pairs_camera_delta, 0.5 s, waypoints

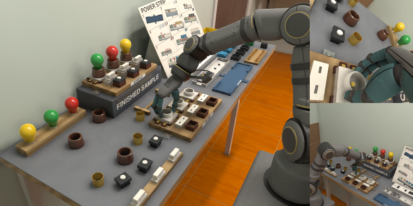R 38 26 934, 0 85 53, -89 24 -38, 30, tips 13 17 105, 21 60 105, 6 60 105. Base. Camera 578, 0 -84 -54

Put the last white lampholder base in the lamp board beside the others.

position x=+0 y=+4 z=+1 rotation rx=-0.1 ry=-0.2 rz=-0.3 grip=+3 thumb thumb_x=+0 thumb_y=-2 thumb_z=+0 index index_x=+0 index_y=+2 index_z=+0 middle middle_x=+0 middle_y=+2 middle_z=+0 | base forward=+0 left=+0 turn_left=+0.0
